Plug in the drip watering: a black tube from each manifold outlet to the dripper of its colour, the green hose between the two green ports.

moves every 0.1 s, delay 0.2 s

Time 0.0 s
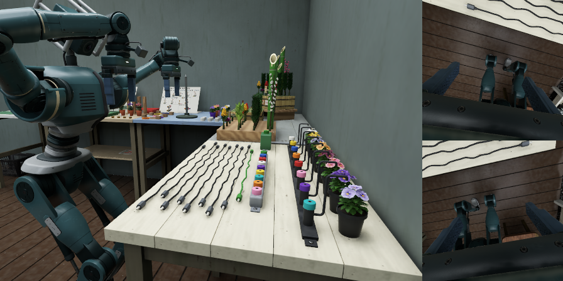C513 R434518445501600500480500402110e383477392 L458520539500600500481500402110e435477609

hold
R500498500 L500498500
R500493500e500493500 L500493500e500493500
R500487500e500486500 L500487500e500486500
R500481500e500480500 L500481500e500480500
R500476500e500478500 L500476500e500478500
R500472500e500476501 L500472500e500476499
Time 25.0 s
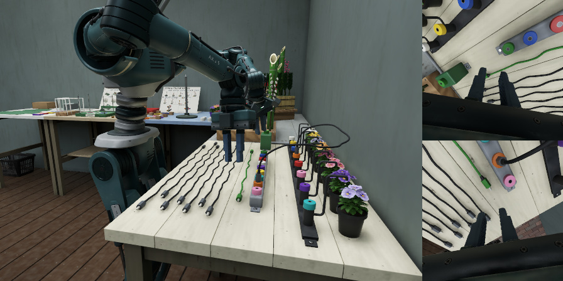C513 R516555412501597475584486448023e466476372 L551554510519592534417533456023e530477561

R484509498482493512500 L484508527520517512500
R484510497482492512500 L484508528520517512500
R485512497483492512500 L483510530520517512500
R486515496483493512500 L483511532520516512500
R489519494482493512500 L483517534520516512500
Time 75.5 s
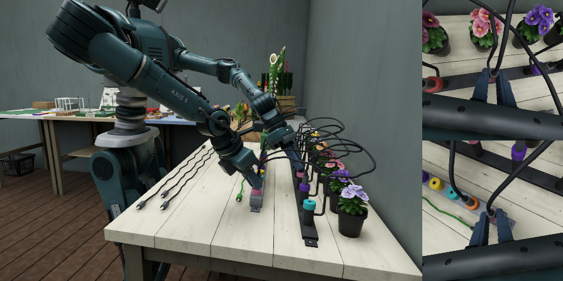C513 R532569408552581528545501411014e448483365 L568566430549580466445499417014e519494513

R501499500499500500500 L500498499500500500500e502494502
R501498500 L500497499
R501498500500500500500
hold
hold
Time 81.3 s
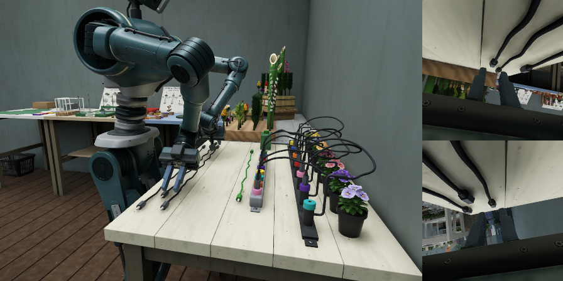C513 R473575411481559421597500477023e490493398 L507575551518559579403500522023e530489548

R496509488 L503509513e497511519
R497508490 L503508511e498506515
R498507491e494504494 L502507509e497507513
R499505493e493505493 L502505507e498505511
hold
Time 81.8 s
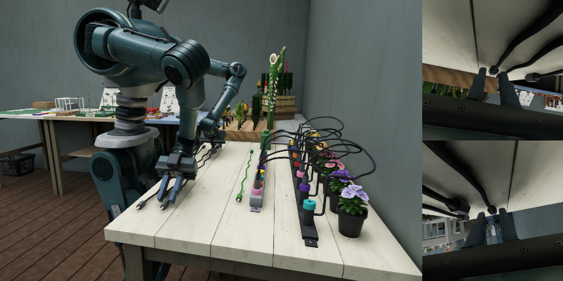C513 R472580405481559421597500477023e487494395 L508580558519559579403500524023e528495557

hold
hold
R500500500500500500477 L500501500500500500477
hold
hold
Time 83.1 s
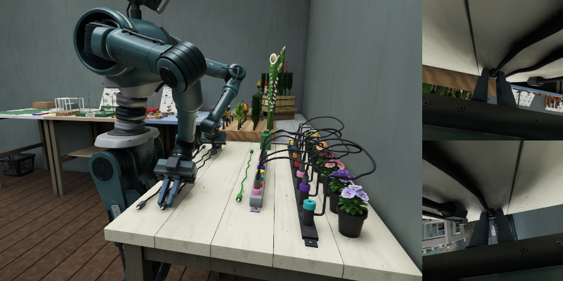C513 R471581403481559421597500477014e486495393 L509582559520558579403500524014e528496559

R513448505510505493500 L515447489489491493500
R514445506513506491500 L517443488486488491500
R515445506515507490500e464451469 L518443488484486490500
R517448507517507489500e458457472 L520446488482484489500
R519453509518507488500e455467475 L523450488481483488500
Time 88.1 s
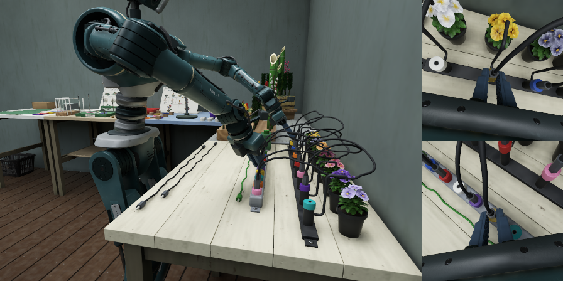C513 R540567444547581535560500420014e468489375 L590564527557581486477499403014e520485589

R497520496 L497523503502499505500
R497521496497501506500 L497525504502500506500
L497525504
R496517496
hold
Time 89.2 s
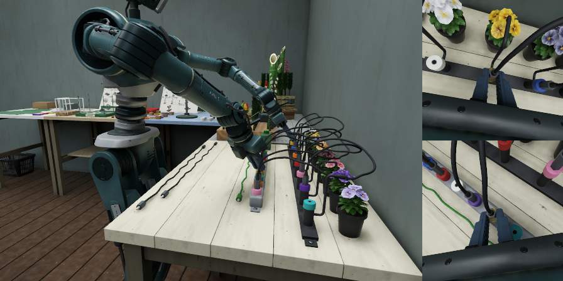C513 R540569443547581536560501420014e469490376 L590565527557581486477500403014e521486588

R499504499499500501500 L499504500500500501500
R500501499 L500500500
R501499500500500500500 L500497499499500500500
R501498500 L500496499
hold
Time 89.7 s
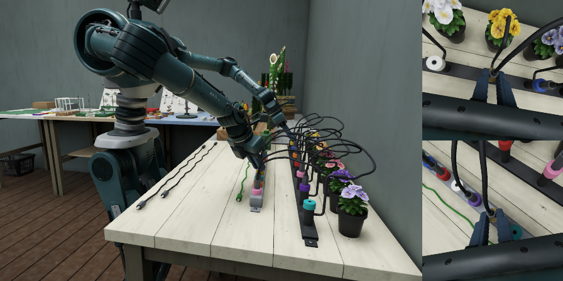C513 R540569444546581536560501420014e468490375 L590565527557581487477500403014e521485588

hold
L499499500500500500500
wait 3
R501498500500500499510 L499499500500500500510
R501498500500500499509 L499499500500500500509
L499500500
L500502501500500500500
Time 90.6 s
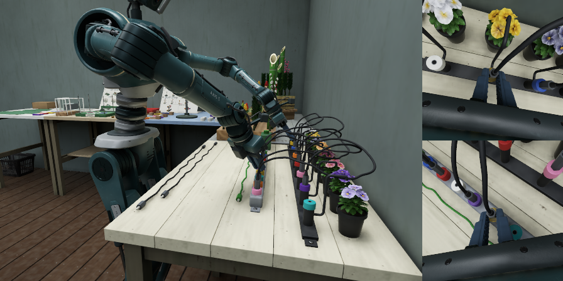C513 R540569444546581536560501420015e468490375 L590565527557581486477500403017e521485588

L500502501
hold
R497497498 L496495501
R493487495 L489480503500500499500
R487476491498500501500 L479467506502502501500
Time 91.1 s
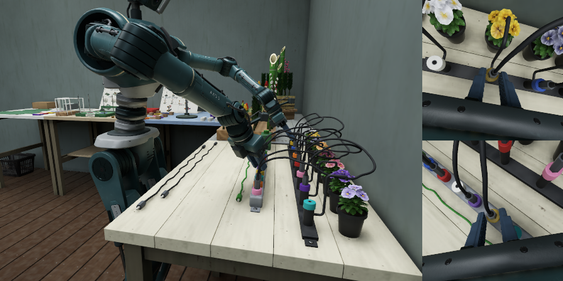C513 R540568444547581536560500420023e468490375 L590565527557581486477500403023e521485588

R480467488493498505500 L466463510508507505500
R473467487488495508500 L457469514514512508500
R468476490484493511500 L454483517519515511500
R464487493481492513500 L455495519521517513500e495481505
R465496496481491514500 L458504518522518514500
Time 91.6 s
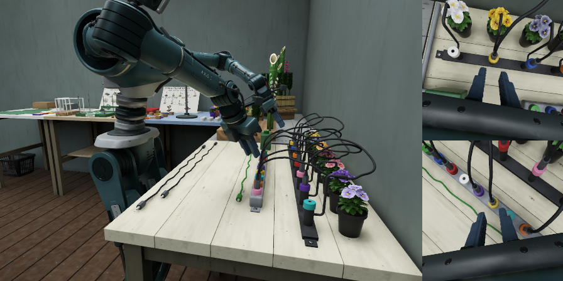C513 R532556438541586529563496422023e462480371 L577550531551585490468508405023e515476598

R466502497480492514500 L461507517522518514500
R468506499480492514500e527487518 L463509516522517513500
R470506499480492513500 L465508515521517513500
R471505499481492513500 L466508515521517513500e509494487
R471505499481492513500 L467507515521517513500e511493483
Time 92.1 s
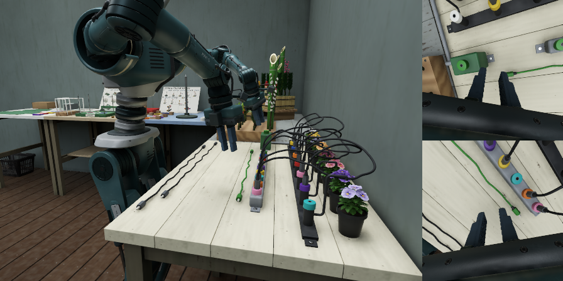C513 R514553436517599500575488435023e469471375 L555551540530595513437530428023e514470598

R471506499481492513500 L466508515522517513500e512500482
R471506499481492513500 L467508515521517513500e511509483
R470506499481492513500 L466508514521517513500e511512484
R469506500480492513500 L465507515521517513500e512509480
R468506500480493513500 L464508516521517513500e513508475
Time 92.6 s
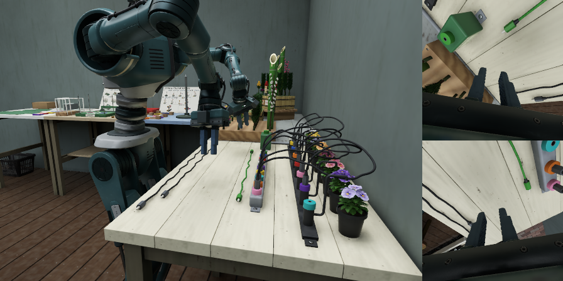C513 R498556435496594466587486452023e485469389 L537555548516589542412532465023e520470590

R467507499481493513500 L462509517521517513500
R464510498481492514500 L459511518521517513500
R464515496482492513500 L458515520520517512500
R469523492485494510500 L460523523518515511500
R477529490489496507500 L468529523514511508500
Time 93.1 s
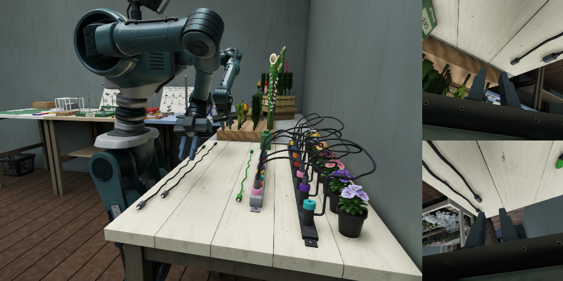C513 R481560435483573434595494469023e497478409 L517559556514571569401515505023e526477577

R488529490494498504500 L484531519507505504500
R495522491 L497527512
R499511495 L501515506
hold
hold
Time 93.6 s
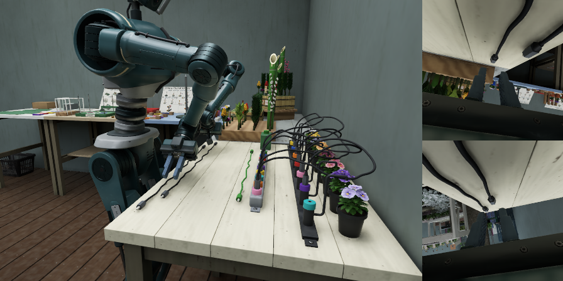C513 R470573430481558421597500476023e499493418 L504573567519558579403500523023e527492569

R499503496 L501504504
R498507492 L503508509500501500500
R497510488e498502496 L503510512
R496510487 L503510513e493507518
R497510488 L503510513e492508520
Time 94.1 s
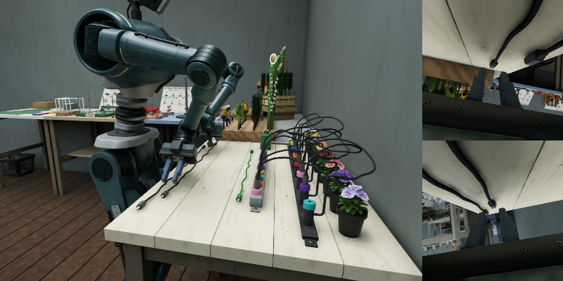C513 R470575428481559421597500476023e498494417 L504576569519558579403500523023e527493570

R497508489 L503509512e493506517
R498507490 L503507509500501500500e494505513
R498506492e495506491 L502506508e495504511
Re495506492 Le498502505
hold
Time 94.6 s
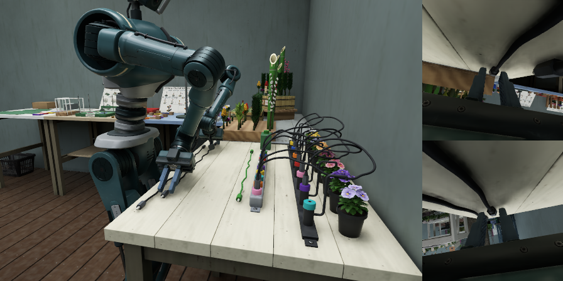C513 R468580422480559421597500476023e497496414 L506581575520558579403500524023e523497578

R500500500
R500500500500500500477 L500500500500500500477
L500500500
hold
hold
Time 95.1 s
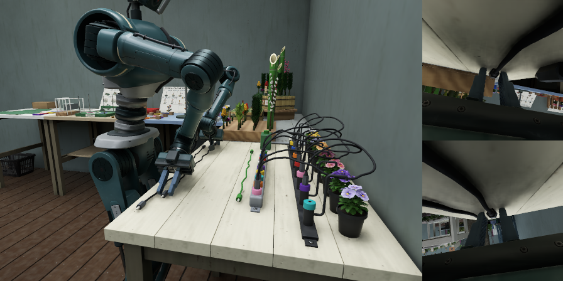C513 R468581421481559421597500476022e496497412 L506581576520558579403500525018e522497579

hold
hold
R504485501 L505485497499499500500
R509468503502501498500 L510468493497498499500
R513455504505504494500 L515454490493495496500
R515448505508507491500 L516447489490491493500
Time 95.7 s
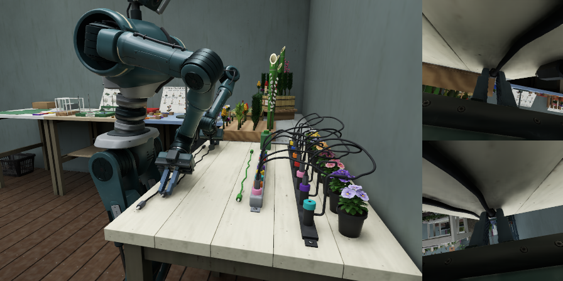C513 R469579421481559421597500476014e496495411 L507579576520559578403500524014e523495580

R516445505510510488500 L518443488487488491500
R516446505512511486500 L519444488484486490500
R519448507513512485500e472449468 L522446488482484489500
R522451511514513483500 L526448488481483488500
R526459514515514483500 L530454489480483488500e470480528
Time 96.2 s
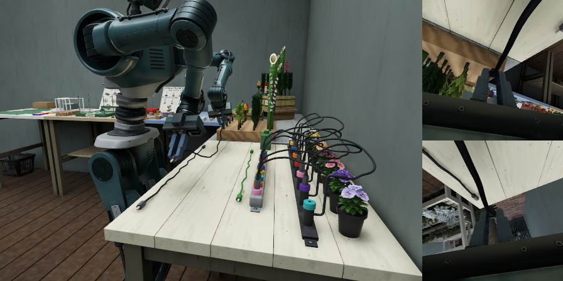C513 R477552423483574435592488463014e490470396 L516552570515572568401516505014e516474597

R530464517516514483500 L535458488479483487500
R532472520515513483500 L539466488480483488500
R535479523515513483500 L543472489480483488500
R538485526515513483500 L546477490480483487500
R540490528515513482500 L548481490480483487500
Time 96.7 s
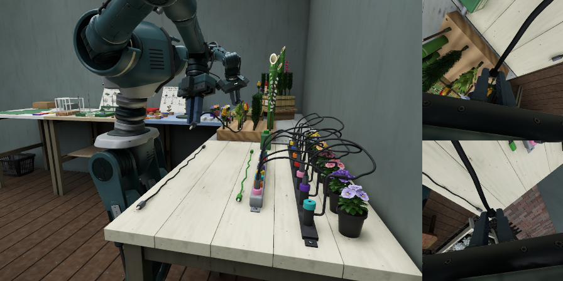C513 R491530431497592461574476437014e476454384 L532528563516589542412532466014e501465610

R540494529515513482500e504500503 L549485490479483487500e498498501
R541495529515513483500 L550488491479483487500e500498499
R543495531515513482500 L553489490479483487500
R544497532515513482500 L555492489480484487500
R548500535516513482500 L559497488480483487500
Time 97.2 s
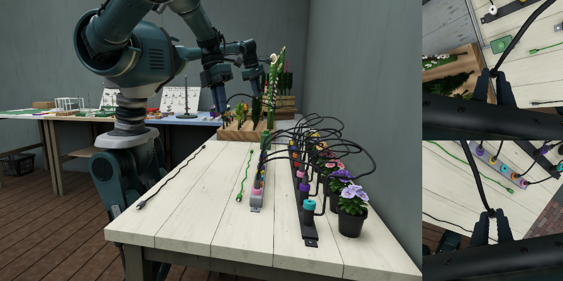C513 R512525446520597486547477415014e476453385 L558518558529595514436530429014e499464612

R549506535515513483500 L559505489480483488500
R543521529514512484500e521522517 L552523490481485489500e514510489
R535537522512510486500e518531513 L541541492484487490500e512514491
R524549512509507489500e514539509 L526555494488490492500e509518493
R514554504506505493500e509542506 L513561496492494494500e508521494
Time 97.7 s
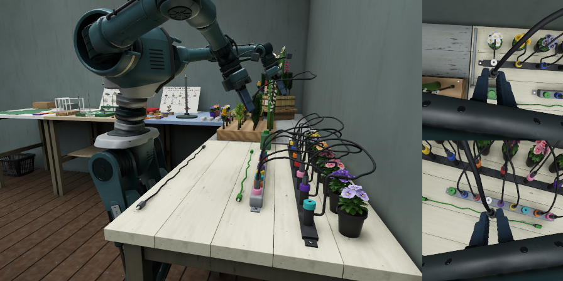C513 R536527464548588503520492402014e486461393 L588520553548587492466510406014e505467607

R508556500503502496500e506540506 L505563498496497497500e509521493
R505553499e504535507 L501559499
R504543499e502527505 L500549499
R502532499500500500500e501519504 L500537499
R501516499 L500519499
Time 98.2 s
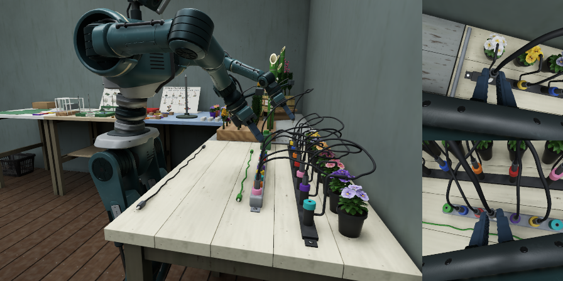C513 R544554467558581507512500401014e491480397 L596549552557581487477500403014e511477603

R500505499 L499506499500500500500
L499500500
hold
hold
hold
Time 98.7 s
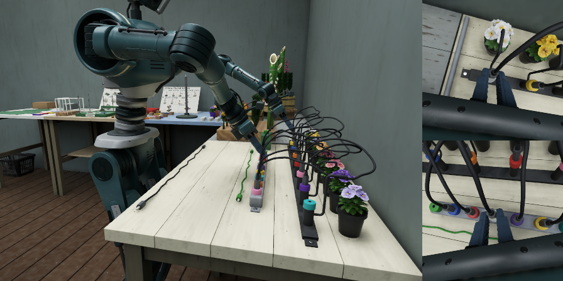C513 R545562467558581507512500401014e491486398 L596559552557581487477500403014e513481600

hold
hold
hold
hold
hold
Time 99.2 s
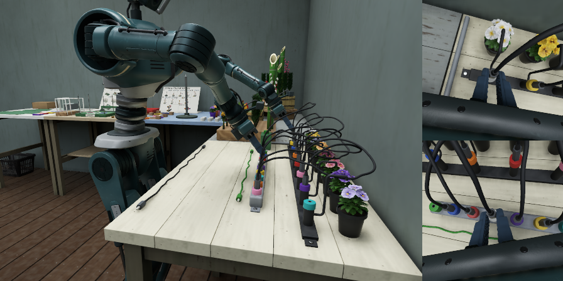C513 R545562467558581507512500401014e491486398 L596559552557581487477500403014e512481600

R500503501 L500503500
R501506502 L499507500499500500500
R501508502 L499509500
R501508501 L500509501
R500508500 L500508500
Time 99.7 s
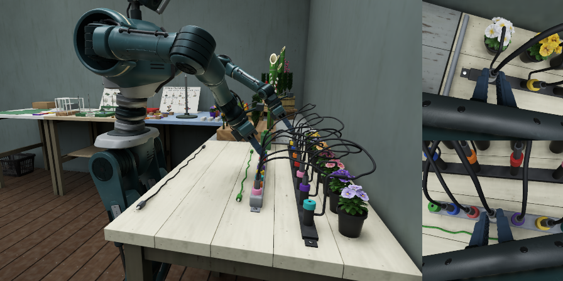C513 R545564467558581507512500401014e491487398 L596561552557581486477500403014e513481600

R499506499500500501500 L499507500
R499503500
L499504501501499501500
R499503500
hold
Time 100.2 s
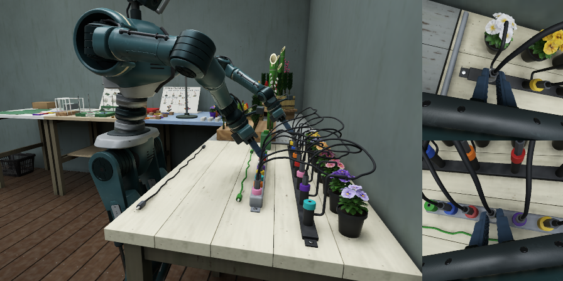C513 R545566467558581507512500401014e491489399 L596563552557581486477500403014e513483600

hold
R499505499 L499507501
R499508499500501502500 L499510502501500502500
R499510499500501503500 L498513502501500503500
R498513499 L498516502
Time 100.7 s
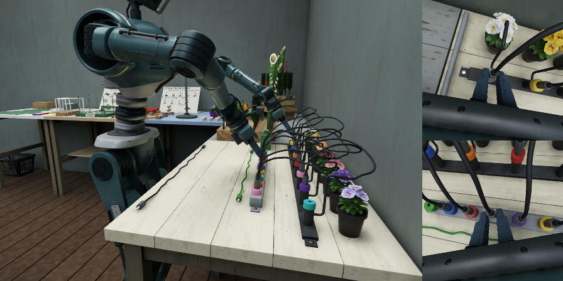C513 R545566467559581508512500401014e491489399 L596563552558581487478500403014e513483600

R498515498499500504500 L497518503502500504500
R497517498 L497521503502500505500
R497519498499500505500 L496524504
R497521498 L496526504502499505500
R497521498499501506500 L496526504
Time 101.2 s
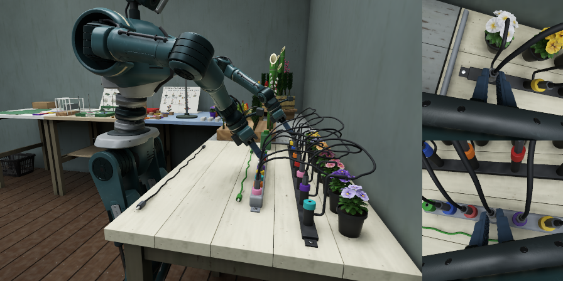C513 R545567467559581507512500401014e491490400 L596564552557581487477500403014e514484599

L496526504
L496522504502500506500
hold
hold
R498514498 L497518503502500505500
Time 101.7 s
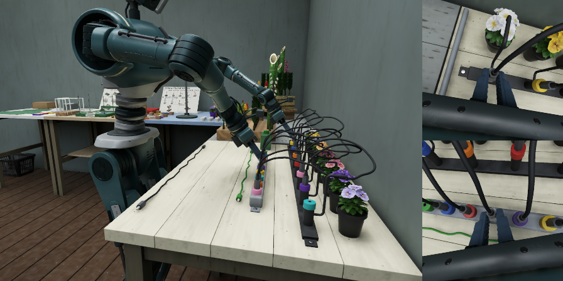C513 R545569467558581507511500401014e491491400 L596566552557581487478500403014e514485598

R498511498500500504500 L497514503501500504500
R499507499500500502500e501498501 L498509502501500503500
R500503499500500501500 L499504501500500501500
R500500500500500500500 L500500500500500500500
R501498500 L501497500
L501496500500500500500
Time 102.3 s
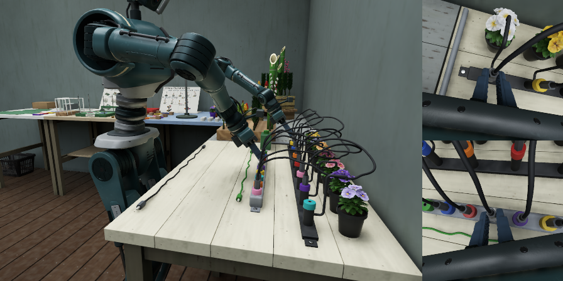C513 R545569467558581507512501401014e491490400 L596566552557581487477500403014e513484599

hold
hold
R499499500 L499499500500500500500
hold
R499499500500500500500
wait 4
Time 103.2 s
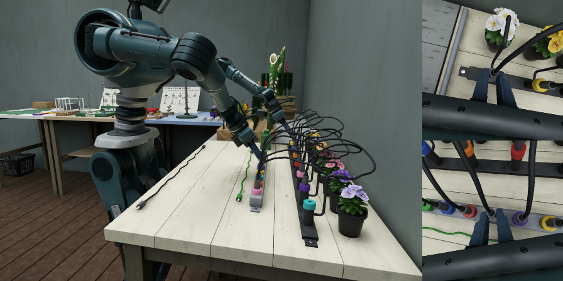C513 R545569467558581507512501401014e491490400 L596566552556582487477500403014e513484599

hold
R499500500500500500510 L499499500500500500510
R499500500500500500509 L499499500500500500509
L499501500
hold
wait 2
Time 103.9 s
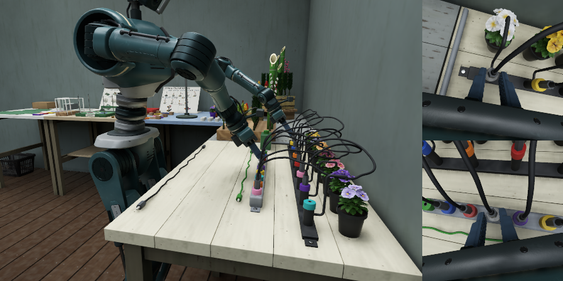C513 R545568467558581507512501401023e491490400 L596565552557581487477500403023e513484599

R499499500 L499498500
R494488499500500499500 L492486502500500499500
R486475498 L483471504
R475465494498497502500 L469463505504504502500
R465464490494494507500e493464484 L457465505509509505500
R457473482490490511500e491462485 L448478502514513509500e486491514
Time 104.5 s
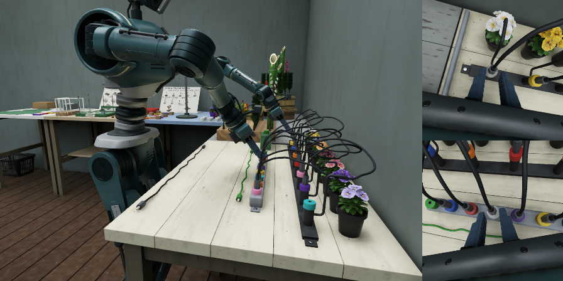C513 R542563467558581507512501401023e490487397 L592559552557581487477500403023e510482603

R452486476487487515500e488466486 L442491500518517512500e487488511
R453497473485485517500 L443501498519519513500e494489504
R456503473484484518500 L448506497520520513500
R461505475485484518500 L453509497520520513500
R462506476485484518500 L454509497520520513500
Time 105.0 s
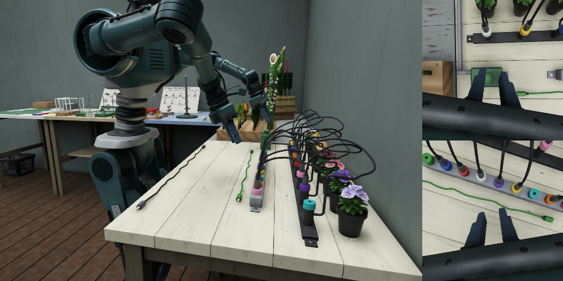C513 R520552457540592501532487406023e485470389 L565549553541591497453518414023e501475612

R463507476484485518500 L455508497520519513500
R464506477484485518500 L457508497520519513500
R465506478485485517500 L458508498520519513500e522496477
R465506477485484517500 L457508498520519513500e525495471
R465506477484484517500e509506509 L457507497520519512500
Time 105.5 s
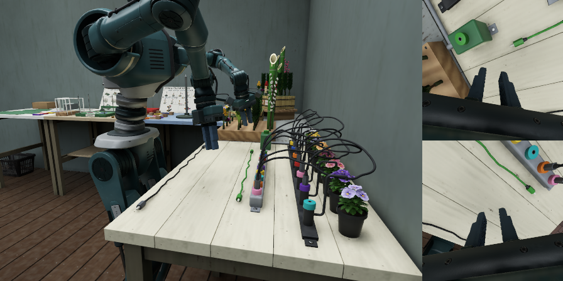C513 R500555444512597481562477425023e484464390 L542553551522596519422530445023e507474606

R464506477484485518500e508515505 L456508497520519512500
R462506476485485518500e505523502 L454508497520518512500
R460507474485485517500e505524503 L451508497520518512500
R458509472485485516500 L448510497519518513500
R456511471485485516500 L446513497518518512500
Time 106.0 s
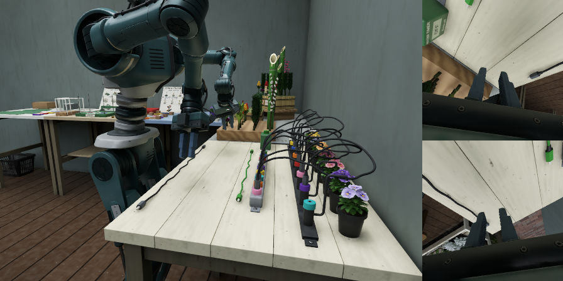C513 R481558431491589454586484452023e488469393 L518557549513587548403522487023e521474588

R460518471488488513500e503531506 L449520501516515510500
R466525472492492510500e493537494 L456527504512511508500
R478529477495496506500e489534490 L473531508506506504500
R491527486e486528488 L492530510
R498518493e488518490 L501520508
